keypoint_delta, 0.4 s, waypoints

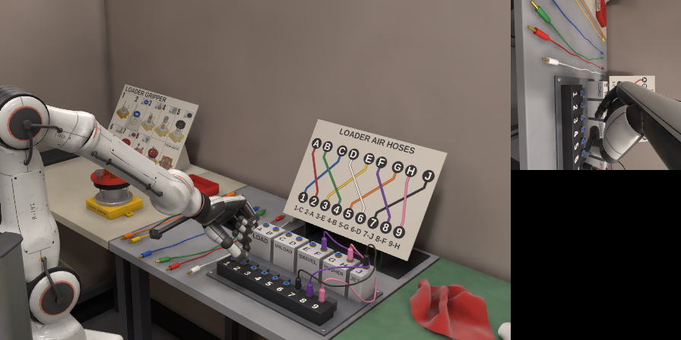R 1 789 1436, 66 74 -13, 16 3 99, 8, tips 24 46 155, 25 88 157, 9 62 104, -14 58 92, -31 56 82. Base. Camera 890, 1 36 93, 100 -2 0

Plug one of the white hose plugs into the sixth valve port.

R471479524451539526431543535t500500500i500500500m500500501r500500501l501499502 B500500500
